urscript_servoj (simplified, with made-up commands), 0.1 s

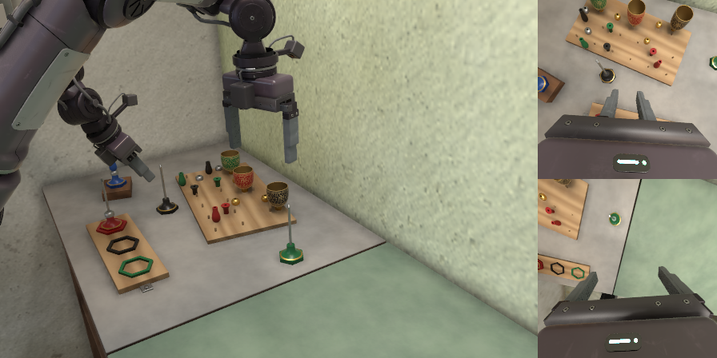R joints 147 27 -144 87 -75 49 132, 528 -264 1110, 0 0 -100, 0 -100 0, 110. L joints 116 38 -116 114 -60 -13 -27, 547 116 966, 50 -9 -86, -18 -98 0, 32. Torso joints 688. Base. Camera -41 -788 1406, 68 61 -42, 65 -76 -6
right: servoj([2.5570, 0.4787, -2.5094, 1.5122, -1.3034, 0.8486, 2.3029])
right: rq_move(0)
left: servoj([2.0258, 0.6691, -2.0167, 1.9862, -1.0453, -0.2241, -0.4763])
left: rq_move(181)
set_torso([0.688])
set_base([0.000, 0.000, 0.0000])

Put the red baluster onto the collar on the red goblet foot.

right: servoj([2.5592, 0.4815, -2.5082, 1.5161, -1.3037, 0.8473, 2.3044])
left: servoj([1.9608, 0.5389, -2.0168, 1.8235, -0.9663, -0.2070, -0.5557])
set_base([0.000, 0.000, -0.0003])
